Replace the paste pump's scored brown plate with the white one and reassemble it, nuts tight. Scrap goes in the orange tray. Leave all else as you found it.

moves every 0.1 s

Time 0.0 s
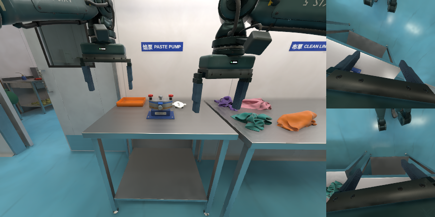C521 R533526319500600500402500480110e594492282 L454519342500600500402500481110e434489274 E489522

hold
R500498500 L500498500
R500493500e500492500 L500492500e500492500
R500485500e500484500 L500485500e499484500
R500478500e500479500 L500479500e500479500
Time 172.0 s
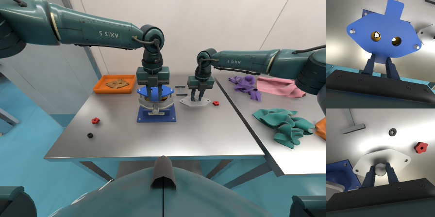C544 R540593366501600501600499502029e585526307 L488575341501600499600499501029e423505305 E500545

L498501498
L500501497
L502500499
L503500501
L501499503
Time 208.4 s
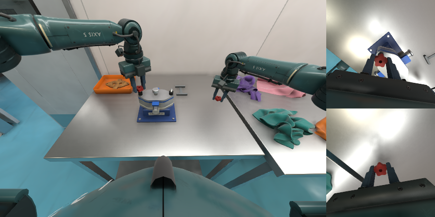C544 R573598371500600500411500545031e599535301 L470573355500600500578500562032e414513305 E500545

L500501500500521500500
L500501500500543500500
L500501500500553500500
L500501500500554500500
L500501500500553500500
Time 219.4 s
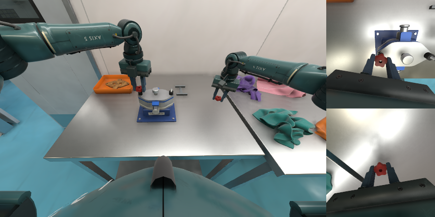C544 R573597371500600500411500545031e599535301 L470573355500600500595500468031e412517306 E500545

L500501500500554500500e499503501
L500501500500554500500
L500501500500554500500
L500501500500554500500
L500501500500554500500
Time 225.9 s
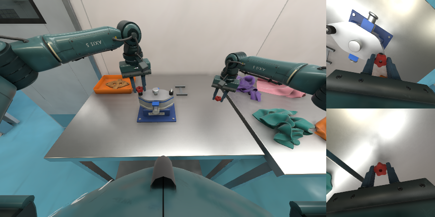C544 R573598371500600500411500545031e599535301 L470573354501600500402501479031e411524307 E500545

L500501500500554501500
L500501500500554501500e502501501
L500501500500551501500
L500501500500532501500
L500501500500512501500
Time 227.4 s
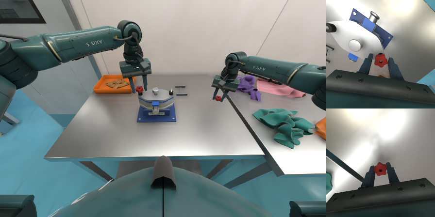C544 R573597371500600500411500545031e599535301 L470573354501600500410501457042e412524307 E500545

L500499501500446500500
L500500501500446500500
L500500500500446500500
L500500500500446500500
L499500500500446501500
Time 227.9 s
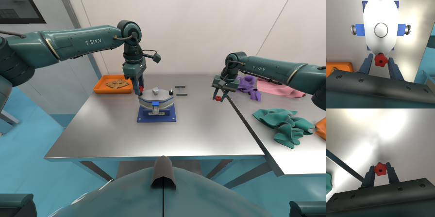C544 R573597371500600500411500545031e599535301 L470573355501600500488500401042e412522307 E500545

L500500500500446501500
L500500500501446500500e500492498
L500500500501446500500
L500500500500446500500
L500500500500446500500
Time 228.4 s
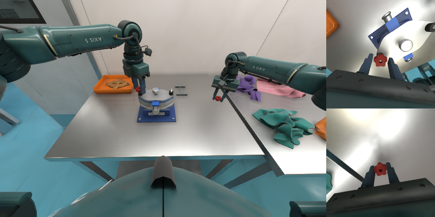C544 R573598371500600500411500545031e599535301 L470573354500600500577500436042e412518306 E500545

L499500500500446500500
L500500500500446500500
L500500500500446500500
L500499500500446500500e502491498
L500500500500446501500
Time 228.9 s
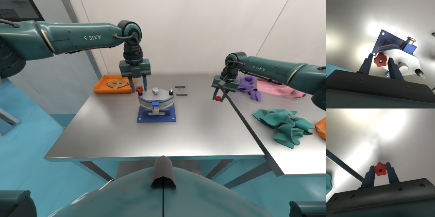C544 R573598371500600500411500545031e599535301 L470573354500600500595500530042e413516306 E500545

L500500500500450500460
L500501500500468500460
L500501500500492500463
L500501500500521500500
L500501500500545500500
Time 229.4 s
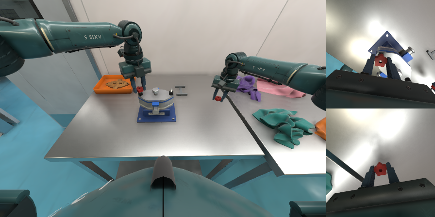C544 R573598371500600500411500545031e599535301 L470574355500600500589500545031e413514305 E500545

L500501500500555500500
L500501500500556500500
L500501500500556500500
L500501500500556500500e499504501
L500501500500557500500
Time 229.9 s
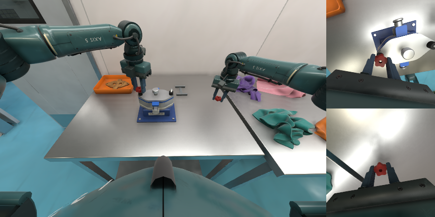C544 R573598371500600500411500545031e599535301 L470574355500600500584500446031e412518306 E500545

L500501500500557500500
L500501500500557500500
L500501500500556500500
L500501500499556500500
L499501500499556500500e499503500
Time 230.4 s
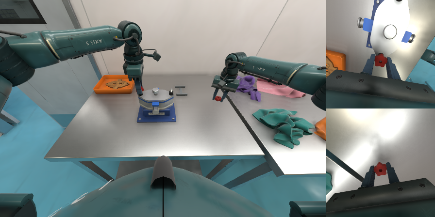C544 R573598371500600500411500545031e599535301 L470574354501600501495501400031e412521307 E500545

L499501500499557500500
L499501500499557500500
L500502500499557500500
L500502501499555500500
L500501501499550500500
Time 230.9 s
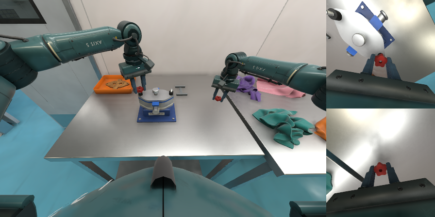C544 R573598371500600500411500545031e599535301 L470574354501600500412501452031e411524308 E500545

L500501501500544500500
L500501501500537500500
L500502501500531500500
L500502501500530500500e501498500
L500502501500528500500
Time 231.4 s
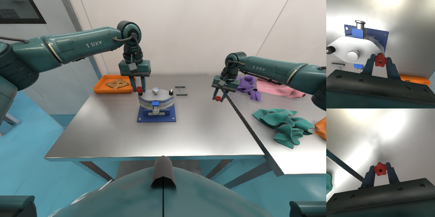C544 R573597371500600500411500545031e599535301 L470574354501600500401501512031e411525308 E500545

L500501501500518500500
L500501501500508500500
hold
hold
L500501501500502500511
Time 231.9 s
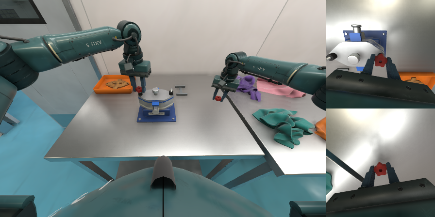C544 R573597371500600500411500545031e599535301 L470573354501600500402501521031e411524308 E500545

hold
hold
L501501500
R499499499 L501499499
R491494498500498500500 L500491499
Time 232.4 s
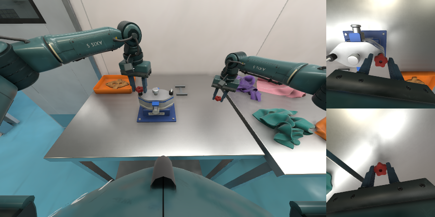C544 R572597371500600500411500545031e599535301 L470573354501600500403501523042e411525307 E500545

R481488497500497500500 L498483499500499500500
R468480494500496500500 L491479497500493500500
R459474492500495500500 L483479494500487500518
R453471491500494500500 L470482490500484500500
R452471491500494500500 L460486487500483500500
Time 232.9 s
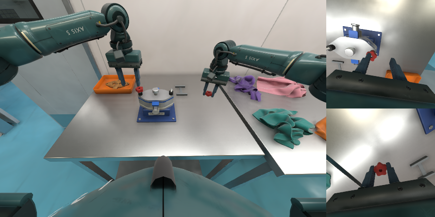C544 R553585367500600500407500537031e595530303 L460563351501600500400501504057e405520304 E500545

R451470490500494500500 L454488485500483500500
R452470490500495500500 L453489484500483501500
R453471491500495501500 L454489484499483501500
R453472491500495501500 L455489484499482500500
R452474490499495500500e469484508 L458489485500483500500
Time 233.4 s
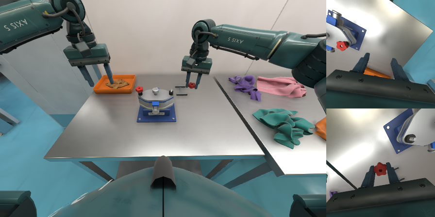C544 R527570361500600501404500527031e582522308 L436557342501600500404501471060e387520291 E500545

R452478490500494500500e468485507 L463490487500484500500
R460488491500494500500e473492506 L474493491500487500500
R470497494500495501500e480498505 L485497495500491500500
R482502497500496501500 L494499498499495501500
R491502499500497500500
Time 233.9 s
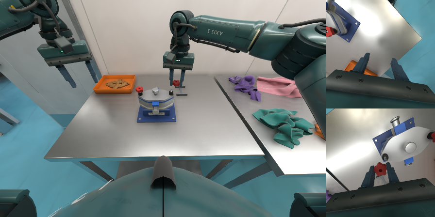C544 R511566358500600501402500518031e569518311 L426555339500600500411500455060e380521283 E500545

hold
R500500500
hold
hold
R492501495
R485502491
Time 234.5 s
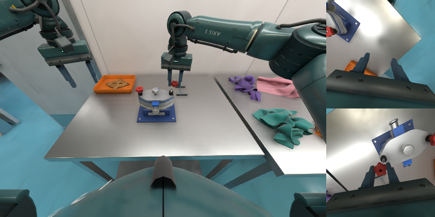C544 R508566356500600500402500518031e568519311 L426555339500600499411500455060e380521283 E500545

R487504493 L499500500
R495506497
R500508500
R501509500
hold
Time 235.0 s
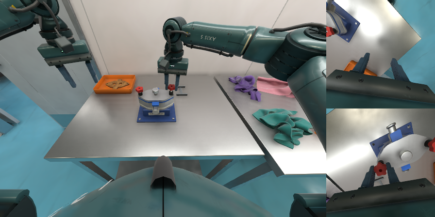C544 R506570355501600501402500518031e567520312 L426555339500600499411500455060e380521283 E500545

R500502500
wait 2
R500503500
R500505500500503501500
R500504500500521501500
R500502500500541500500
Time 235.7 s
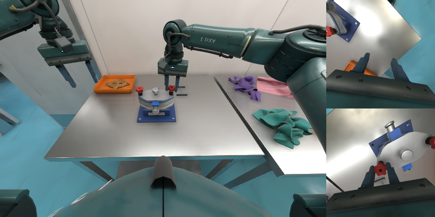C544 R506571355500600501404500529031e567520312 L426555339500600499411500455060e380521283 E500545

R500502500500552500500
R499502500500554500500e499493498
R499502500500554500500
R499502500500553501500
R499502500500553501500
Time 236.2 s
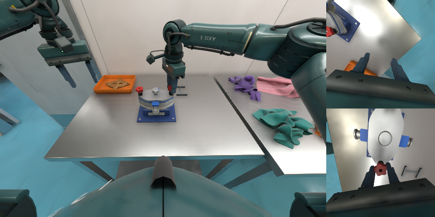C544 R506571355500600501470499595031e567518311 L426555339500600499411500455060e380521283 E500545

R499502500500554500500
R499502500500554500500e498493498
R499502500500554501500
R499502500500554500500
R500502500500554500500
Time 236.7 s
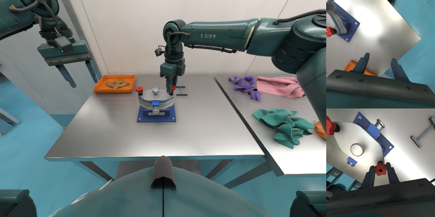C544 R506571355500600501564499577031e566514310 L426555339500600499411500455060e380521283 E500545

R500502500500554501500e499491497
R500502500500554500500
R500502500500554500500
R500502500500554501500
R500502500500554500500
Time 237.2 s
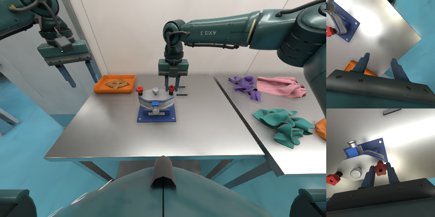C544 R506571355500600501599500489031e565510309 L426555339500600499411500455060e380521283 E500545

R500502500499553500500
R500502500500554500500e495490496
R500502500500554500500
R500502499500554500500
R500503499500553500500
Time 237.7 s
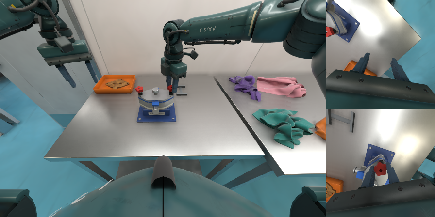C544 R506571356500600501546501411031e562505307 L426554339500600499411500455060e380521283 E500545

R500503499500554500500
R500503499500550500500
R500503499500531500500
R500503499500511500500
hold
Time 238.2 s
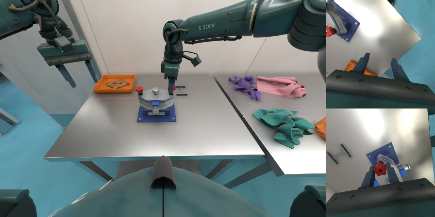C544 R506571356500600501480501402031e560502306 L426554339500600499411500455060e380521283 E500545

hold
R500501499500500500511e499497499
R500499499500496500500e499497499
R500498500500478500500e503502501
R500499500500458500500
